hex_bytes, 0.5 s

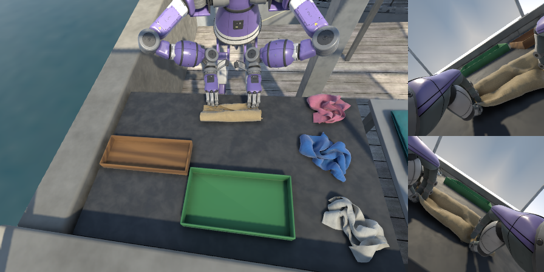R -29 825 701, 3 92 -38, -6 -38 -92, 7, tips 15 37 124, 21 58 125, 4 59 125, -12 59 121. L 135 817 669, -6 92 -38, 1 38 93, 6, tips 15 -37 124, 21 -58 125, 4 -58 125, -13 -58 122. Base. Camera 1647, -9 85 52, 99 11 0

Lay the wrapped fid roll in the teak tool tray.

8038027B28567F87FFC747FE7A37FD80085E8008008548028008687FD7FA8337B67C98067FCC677FE86780A80179B8027FD7928068007927FF800800800
